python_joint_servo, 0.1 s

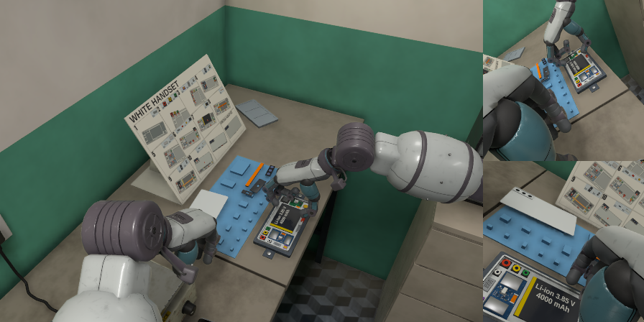R joints 6 61 18 117 59 -62 18, 575 -506 36, 0 10 -100, 100 1 1, 35, tips 23 20 141, 23 96 142, 9 54 92. L joints 81 11 -52 97 70 -85 -20, 641 -190 154, 0 0 -100, -2 100 0, 30, tips 21 -33 153, 30 -83 155, 6 -83 154. Torso joints 465. Base. Camera 368 145 786, 35 -66 -66, -88 -47 0
right.servo_j([0.104, 1.073, 0.309, 2.040, 1.027, -1.079, 0.317])
right.gripper.move(0.035)
right.move_thumb(0.023, 0.020, 0.141)
right.move_index(0.023, 0.096, 0.142)
right.move_middle(0.009, 0.054, 0.092)
left.servo_j([1.415, 0.191, -0.911, 1.701, 1.219, -1.482, -0.343])
left.gripper.move(0.030)
left.move_thumb(0.021, -0.033, 0.153)
left.move_index(0.030, -0.083, 0.155)
left.move_middle(0.006, -0.083, 0.154)
torso.move(0.465)
base.move(0.000, 0.000, 0.000)

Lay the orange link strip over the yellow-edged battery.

right.servo_j([0.105, 1.077, 0.314, 2.041, 1.033, -1.083, 0.317])
right.gripper.move(0.032)
right.move_thumb(0.024, 0.023, 0.135)
right.move_index(0.024, 0.093, 0.137)
right.move_middle(0.009, 0.054, 0.093)
left.move_index(0.030, -0.083, 0.154)
